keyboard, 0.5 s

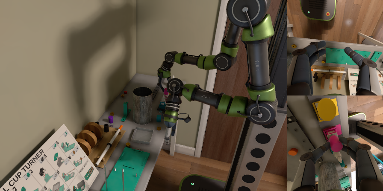R 165 850 1440, 16 97 -20, 87 -24 -43, 20, tips 0 -19 146, 12 18 147, -12 19 146. L 128 758 855, 0 100 0, -30 0 -95, 47, tips 0 33 145, 12 -31 147, -12 -31 147. Base. Camera 1751, 1 53 85, 100 -2 0

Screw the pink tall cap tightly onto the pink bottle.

R> a1 r1 s1 q16 z6 thumb 0 -15 4 index 0 13 3 middle 0 14 3
